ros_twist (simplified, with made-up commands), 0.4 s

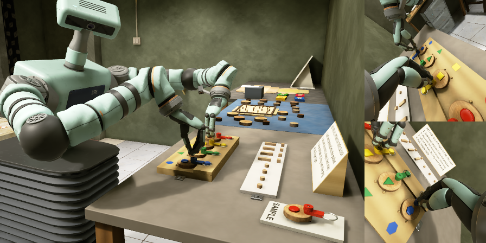R 596 -124 859, 0 0 -100, 98 20 0, 0, tips 12 36 104, 20 41 105, 5 41 105. L 598 47 859, 0 1 -100, -5 100 1, 0, tips 12 -37 104, 20 -41 105, 6 -42 105. Base. Camera 852 -848 1118, -36 91 -23, 93 37 1

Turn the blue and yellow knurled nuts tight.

right_twist: {linear: {x: 0.004, y: -0.006, z: 0.001}, angular: {x: 0.00, y: 0.01, z: 1.96}}
right_gripper: {position: 0.000}
right_thumb: {thumb_x: -0.001, thumb_y: -0.011, thumb_z: 0.004}
right_index: {index_x: 0.001, index_y: 0.003, index_z: 0.000}
right_middle: {middle_x: 0.000, middle_y: 0.005, middle_z: 0.003}
left_twist: {linear: {x: -0.005, y: -0.002, z: -0.002}, angular: {x: 0.01, y: 0.00, z: 1.97}}
left_gripper: {position: 0.000}
left_thumb: {thumb_x: -0.001, thumb_y: 0.007, thumb_z: 0.004}
left_index: {index_x: 0.000, index_y: -0.003, index_z: 0.001}
left_middle: {middle_x: 0.000, middle_y: 0.000, middle_z: 0.000}
cmd_vel: {linear: {x: 0.000, y: 0.000}, angular: {z: 0.000}}
